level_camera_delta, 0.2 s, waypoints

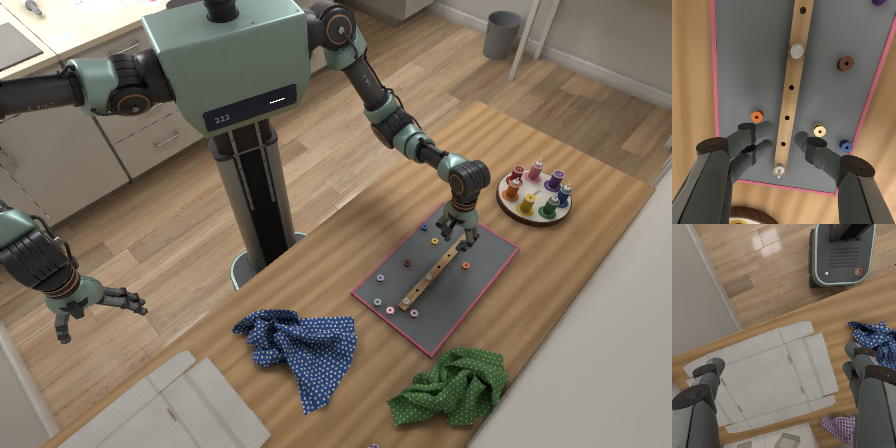R -492 785 365, 0 100 0, 89 0 46, 126, tips 0 -75 146, 12 74 147, -12 74 147. L 290 955 664, 4 100 -4, -78 5 62, 22, tips 0 20 146, 12 -19 147, -12 -19 146. Base. Camera 1056, -3 80 61, 100 3 0

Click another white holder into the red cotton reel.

R500500500 L458507459499500499499t500499500i500500500m500501500 B500500500
